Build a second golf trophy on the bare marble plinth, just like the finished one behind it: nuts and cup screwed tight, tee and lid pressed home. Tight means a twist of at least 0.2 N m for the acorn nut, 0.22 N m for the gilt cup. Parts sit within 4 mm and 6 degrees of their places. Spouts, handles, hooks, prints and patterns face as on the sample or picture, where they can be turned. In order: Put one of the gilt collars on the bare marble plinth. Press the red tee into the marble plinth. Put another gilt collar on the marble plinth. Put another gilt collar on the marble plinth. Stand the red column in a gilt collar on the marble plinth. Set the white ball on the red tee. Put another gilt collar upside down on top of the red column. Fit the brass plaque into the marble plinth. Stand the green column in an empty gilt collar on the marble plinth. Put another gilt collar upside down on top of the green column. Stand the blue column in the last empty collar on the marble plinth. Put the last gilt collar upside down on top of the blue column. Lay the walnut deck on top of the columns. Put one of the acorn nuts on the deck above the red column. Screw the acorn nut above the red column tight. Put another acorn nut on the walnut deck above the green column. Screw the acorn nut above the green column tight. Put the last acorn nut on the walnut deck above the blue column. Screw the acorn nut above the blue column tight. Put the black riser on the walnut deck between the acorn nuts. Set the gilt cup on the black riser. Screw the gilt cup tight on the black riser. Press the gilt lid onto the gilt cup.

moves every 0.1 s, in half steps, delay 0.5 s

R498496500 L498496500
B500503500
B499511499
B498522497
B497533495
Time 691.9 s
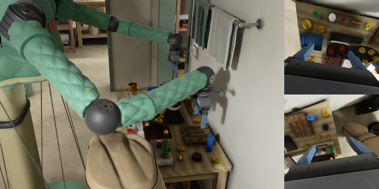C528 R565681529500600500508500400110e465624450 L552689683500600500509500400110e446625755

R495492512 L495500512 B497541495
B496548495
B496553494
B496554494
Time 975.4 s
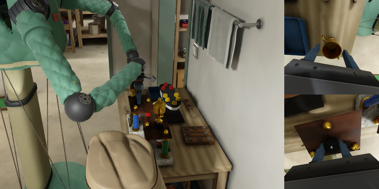C528 R495702612500600501514501401045e436644499 L484725710500600500400500504074e440613814

L498498500500500500460
L498498500500500500490
L498498500500500500490
L498498500500500500490
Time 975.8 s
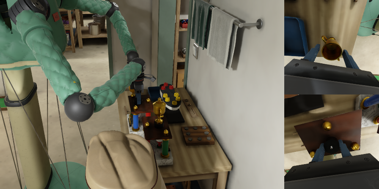C528 R495702612500600501514501401045e436644499 L484726710500600500400500504070e441613814

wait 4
R498478500 L496478498500498500500
R496460498 L496458494500494500500
R497450488 L497440480500484498500e512482497
R494452474 L496430464500470498500e521484489
R495458452 L497422444500456500500
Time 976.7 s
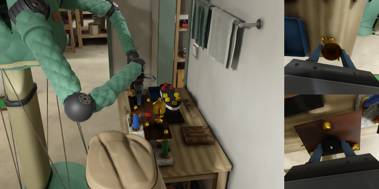C528 R495702612500600501514501401059e436644499 L484726710500600500400500505059e440613814

R494470430 L500424432500448502500
R493482412 L504430428500442500500
R494492400 L508432427500436500500
R494502398e451448443 L508440431500436500500
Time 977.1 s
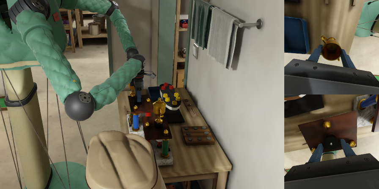C528 R495694610501600501514501401059e436640496 L484717707500600499400500495059e442610814

R494510400498500500500e451448449 L510446435500438500500e547512451
R494514402 L510452439500438500500e543512451
R494516402 L512454439500436500500e541516449
R492520404 L512458439500436500500e539520448
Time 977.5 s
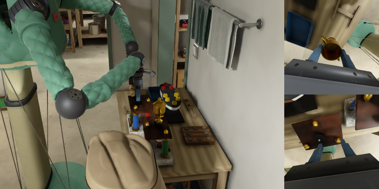C528 R494689594500600501514501401059e426631484 L484701693500600500410500456059e448612808

R490518406 L512460437500436500500e541520442
R491514420 L512464437500438500500
R494508438 L512464437500438498500
R496502460 L512466435500438498500
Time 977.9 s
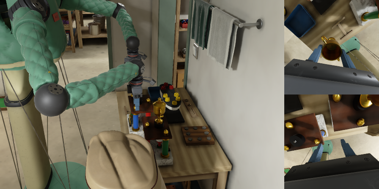C528 R493691575500600500514500401059e416621475 L487691680500600500436500423059e455614800

R497498478 L512468435498438500500
L510470429498436500500e536522428
L510472427500436500500e537520420
L509472421500436498500e535524416
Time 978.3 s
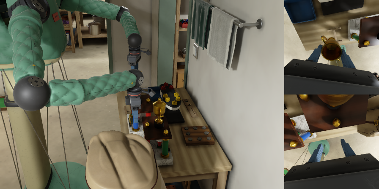C528 R491695554500600500514500401059e405611467 L490683666500600501479500402059e463618789

R498496502500502500500 L507474417500436498500e531528410
L505476414500438500500e529528406
L503480410498440500500e526524402
R496498502 L500486406498444498500
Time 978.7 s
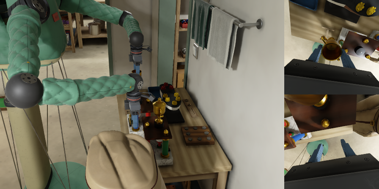C528 R491696548500600500514500401059e401607465 L493676649500600500531500405059e472624771

L499492412500452498500
L496498436500468498500
L496502462500482500500
L497502484498492500500
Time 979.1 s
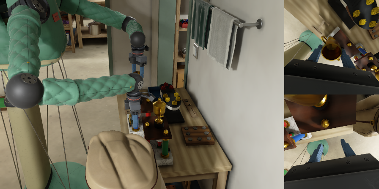C528 R491696548500600500513500401059e402607465 L495671630499600500571501430059e477630752

L498502494498496500500
hold
hold
R498496500
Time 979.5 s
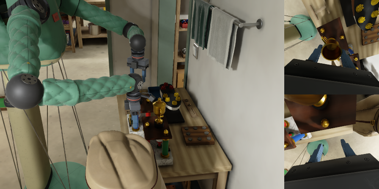C528 R491696548500600500513500401059e402608465 L495671614500600500589500454059e479634738

L498498500
hold
hold
R498496504 L496496506
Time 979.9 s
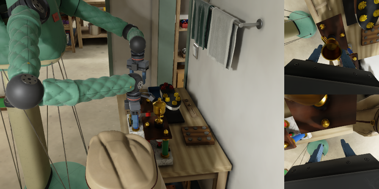C528 R491696548500600500513500401059e402608465 L495672612500600500591500458059e479635736

R498496506 L494494506
hold
hold
hold
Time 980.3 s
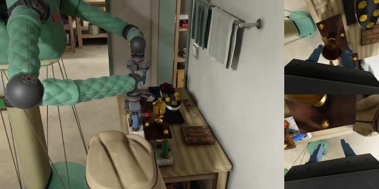C528 R491696548500600500513500401059e402607465 L495672611500600500591500457059e479635736

L498500502
L498504504500500498500
L498506504
L498508504500502500500
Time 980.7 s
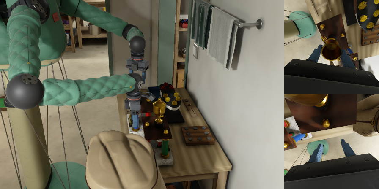C528 R491696548500600500513500401059e402608465 L494672612500600500591500457059e479635736

L498508504
L498508502
L498506502
L496506502
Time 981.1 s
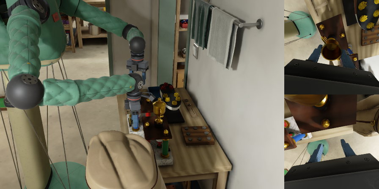C528 R491696548500600500513500401059e402608465 L495673612500600500591500457059e478636736

L496504502
hold
L496496504
hold
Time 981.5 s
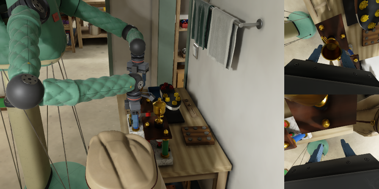C528 R491696548500600500513500401059e402608465 L495676612500600500590500457059e478636737

hold
hold
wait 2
L496498502
L496498502500508500500
